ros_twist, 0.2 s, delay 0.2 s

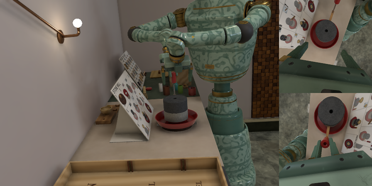R 363 -102 245, 13 24 -96, 85 -52 -1, 25. L 528 42 271, -30 -29 -91, -70 71 1, 110. Base. Camera 1510 770 603, -67 -68 -30, -68 72 -10

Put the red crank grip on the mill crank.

right_twist: {linear: {x: 0.003, y: -0.001, z: -0.119}, angular: {x: 0.00, y: 0.00, z: 0.00}}
right_gripper: {position: 0.017}
left_twist: {linear: {x: 0.000, y: 0.000, z: 0.000}, angular: {x: 0.00, y: 0.00, z: 0.00}}
left_gripper: {position: 0.110}
cmd_vel: {linear: {x: 0.000, y: 0.000}, angular: {z: 0.00}}
